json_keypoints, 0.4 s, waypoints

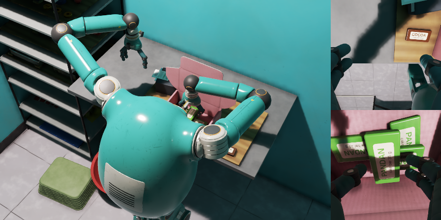R 362 14 888, 17 5 -98, 0 100 5, 57, tips 0 -37 146, 12 37 147, -12 37 147. L 369 339 1054, 0 -1 -100, -3 -100 1, 103, tips 0 61 146, 12 -59 147, -12 -59 147. Base. Camera -797 -548 2354, 56 35 -75, 52 -85 0
{"right": {"points": [341.0, 8.9, 1006.6, 361.8, -24.2, 886.7, 361.8, 53.0, 890.3], "thumb": [0.0, -37.5, 145.7], "index": [11.5, 37.0, 147.2], "middle": [-11.5, 36.8, 146.9]}, "left": {"points": [368.3, 340.1, 1174.1, 366.6, 277.8, 1054.7, 370.8, 400.3, 1053.6], "thumb": [0.0, 60.6, 145.8], "index": [11.5, -58.9, 147.0], "middle": [-11.5, -59.2, 146.7]}, "base": [0.0, 0.0, 0.000]}

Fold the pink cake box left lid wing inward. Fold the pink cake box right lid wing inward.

{"right": {"points": [341.3, 9.1, 1054.0, 362.1, -11.6, 934.8, 362.1, 40.7, 937.2], "thumb": [0.0, -25.5, 145.7], "index": [11.5, 23.3, 147.2], "middle": [-11.5, 24.8, 146.9]}, "left": {"points": [368.3, 340.1, 1174.2, 367.0, 290.0, 1054.6, 370.4, 388.0, 1053.7], "thumb": [0.0, 47.6, 145.8], "index": [11.5, -47.9, 147.0], "middle": [-11.5, -47.2, 146.7]}, "base": [-0.2, 0.1, 0.000]}
